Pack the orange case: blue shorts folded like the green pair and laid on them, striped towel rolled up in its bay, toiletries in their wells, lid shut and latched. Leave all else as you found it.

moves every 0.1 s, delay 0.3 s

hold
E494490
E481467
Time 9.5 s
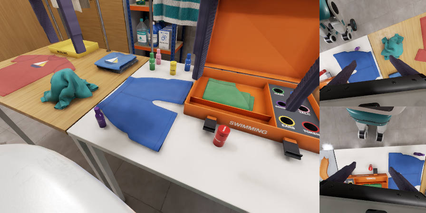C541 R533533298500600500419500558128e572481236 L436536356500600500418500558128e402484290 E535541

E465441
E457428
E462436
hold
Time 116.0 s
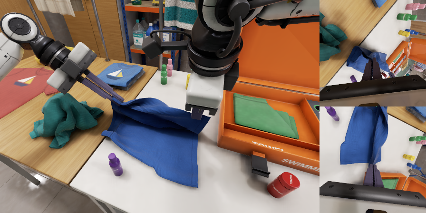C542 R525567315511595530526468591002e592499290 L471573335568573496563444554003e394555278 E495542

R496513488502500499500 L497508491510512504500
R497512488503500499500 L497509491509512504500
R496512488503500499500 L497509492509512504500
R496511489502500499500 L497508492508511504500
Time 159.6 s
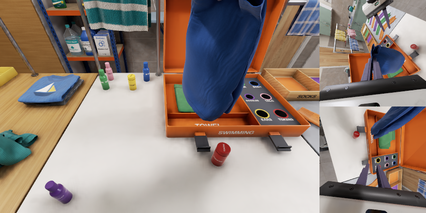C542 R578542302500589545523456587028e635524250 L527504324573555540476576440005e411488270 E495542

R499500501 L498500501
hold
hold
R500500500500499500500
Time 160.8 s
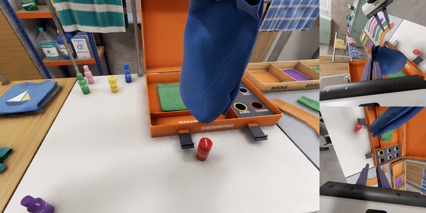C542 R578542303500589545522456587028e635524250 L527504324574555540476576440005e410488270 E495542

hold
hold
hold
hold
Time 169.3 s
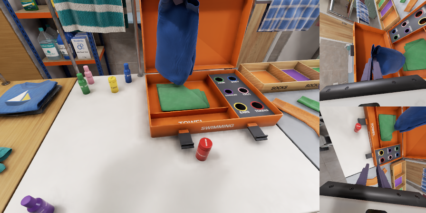C542 R578542303500589545522456587028e635525250 L515513382546557569507575434005e434493282 E495542

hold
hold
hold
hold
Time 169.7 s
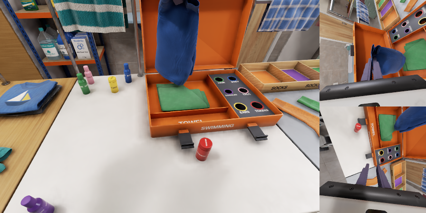C542 R578542303500589545522456587028e635525250 L515513382546557569507575434005e434493282 E495542

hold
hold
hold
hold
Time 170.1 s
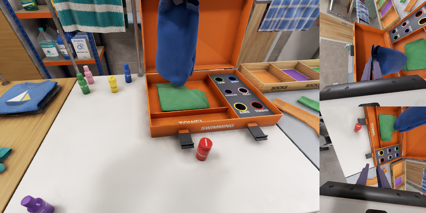C542 R578542303500589545522456587028e635525250 L515513382546557569507575434005e434493282 E495542

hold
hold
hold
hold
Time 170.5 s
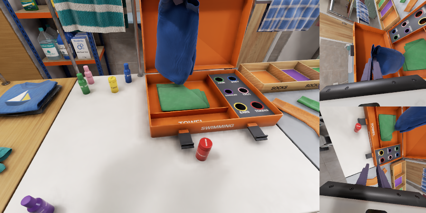C542 R578542303500589545522456587028e635525250 L515513382546557569507575434005e434493282 E495542

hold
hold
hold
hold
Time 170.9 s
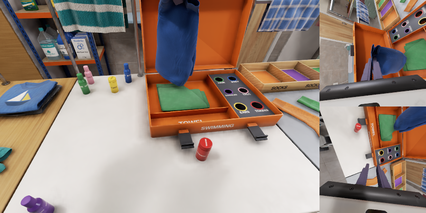C542 R578542303500589545522456587028e635525250 L515513382546557569507575434005e434493282 E495542

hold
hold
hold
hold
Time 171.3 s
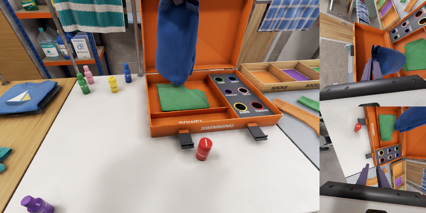C542 R578542303500589545522456587028e635525250 L515513382546557569507575434005e434493282 E495542

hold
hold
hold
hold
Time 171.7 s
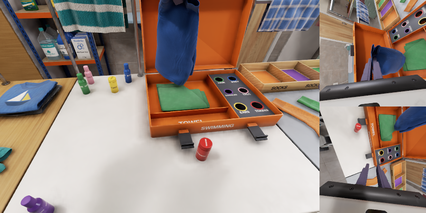C542 R578542303500589545522456587028e635525250 L515513382546557569507575434005e434493282 E495542

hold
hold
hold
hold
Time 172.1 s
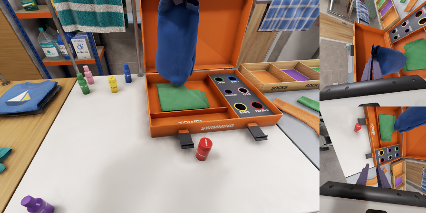C542 R578542303500589545522456587028e635525250 L515513382546557569507575434005e434493282 E495542

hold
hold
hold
L505503499499500499500
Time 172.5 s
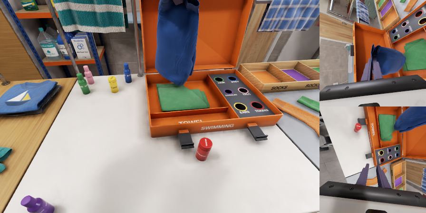C542 R578542303500589545522456587028e635525250 L515513382546557569507575434005e434493282 E495542

L509506499
L510508498500501499500
L509508497500501498500
L506508497499501498500
L505509495
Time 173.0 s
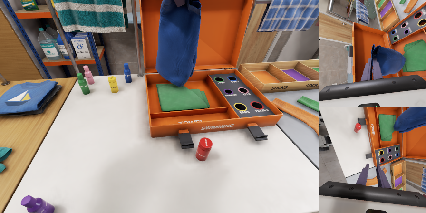C542 R578542303500589545522456587028e635524250 L517514381546557568508574433005e435494283 E495542

L503509493499501499500
L501508492
L500509491499501499500e493496496
L501510489498500499500e493495495
